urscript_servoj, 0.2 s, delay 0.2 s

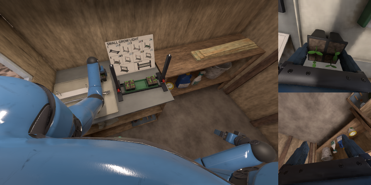R joints 54 -8 131 18 -103 -37, 332 -452 120, 42 -7 -91, 17 98 0, 94. L joints 30 32 67 -1 -83 3, 597 522 53, 22 15 -96, -55 83 0, 85. Torso joints 682. Base. Camera 95 18 792, 49 14 -86, 27 -96 0
servoj([0.9445, -0.1456, 2.2866, 0.3080, -1.8045, -0.6461]) # right
rq_move(0) # right
servoj([0.5276, 0.5555, 1.1671, -0.0182, -1.4551, 0.0551]) # left
rq_move(23) # left
set_torso([0.682])
set_base([0.000, 0.000, 0.0000])

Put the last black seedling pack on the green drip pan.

servoj([0.9466, -0.1455, 2.2863, 0.3093, -1.8049, -0.6474]) # right
servoj([0.5281, 0.5599, 1.2450, -0.0162, -1.5360, 0.0543]) # left
rq_move(50) # left
